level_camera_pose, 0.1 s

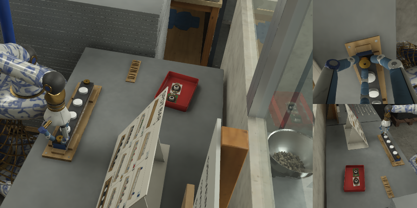R -255 1039 980, 1 100 0, -62 1 78, 32, tips 0 -24 146, 21 12 147, -21 12 147. Base. Camera 1110, 6 65 76, 100 -10 0
R436760495501600500438501578032t500500500i500500500m500500500 B500500500

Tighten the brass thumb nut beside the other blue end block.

R436760495501600500435501576033
